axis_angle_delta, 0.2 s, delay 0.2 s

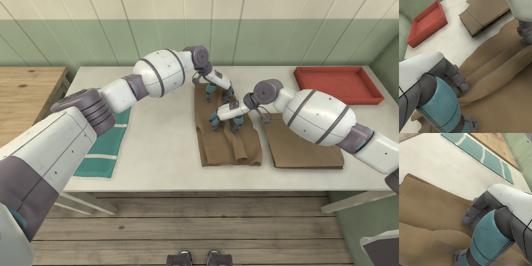R 579 -113 30, 1 3 -100, 10 99 3, 55, tips 22 21 153, 30 95 154, 6 96 154. L 750 -90 29, 0 4 -100, -4 100 4, 54, tips 21 -21 153, 30 -95 154, 6 -95 155. Base. Head 0 58. Camera 131 0 707, 53 0 -85, 0 -100 0

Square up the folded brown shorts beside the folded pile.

right position: 0.0 -0.3 0.0; gripper: 5.1; thumb: 0.0 0.2 0.1; index: 0.0 -0.3 0.0; middle: 0.0 -0.2 0.0
left position: 0.0 -0.2 -0.1; rotation: 0.97 0.18 0.19 0.1; gripper: 4.9; thumb: 0.0 -0.3 0.0; index: 0.0 0.4 0.0; middle: 0.0 0.3 0.0
base: 0.0 0.0 0.0
head: 0.0 -0.1
